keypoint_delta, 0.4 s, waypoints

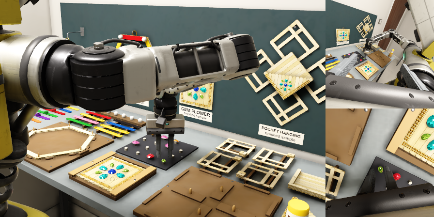R 14 444 887, 0 100 0, -100 0 -9, 23. L -476 54 834, 97 22 -7, -5 -12 -99, 110. Base. Camera 1288, 1 32 95, 100 -2 0

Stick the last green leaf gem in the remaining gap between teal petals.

R499518499501500501501500498 L500500500 B500500500
